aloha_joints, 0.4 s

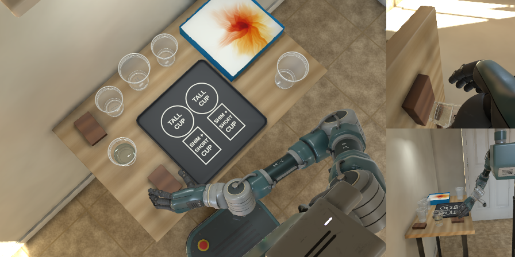R joints 21 37 -82 128 -24 -47 -7, 346 83 58, 81 7 -58, -5 100 6, 81, tips 15 -1 125, 21 95 125, 4 95 125, -12 96 122, -28 97 106. Torso joints 737. Base. Camera 225 106 1224, 17 -15 -97, -62 -78 1
[0.362, 0.638, -1.433, 2.240, -0.424, -0.829, -0.128, 0.84, 0.015, -0.001, 0.125, 0.021, 0.095, 0.125, 0.004, 0.095, 0.125, -0.012, 0.096, 0.122, -0.028, 0.097, 0.106, 0.737, 0.000, 0.000, 0.000]

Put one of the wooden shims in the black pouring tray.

[0.357, 0.634, -1.427, 2.183, -0.434, -0.767, -0.108, 0.75, 0.015, 0.003, 0.125, 0.021, 0.090, 0.125, 0.004, 0.090, 0.125, -0.012, 0.091, 0.122, -0.028, 0.093, 0.108, 0.737, 0.000, 0.000, 0.000]
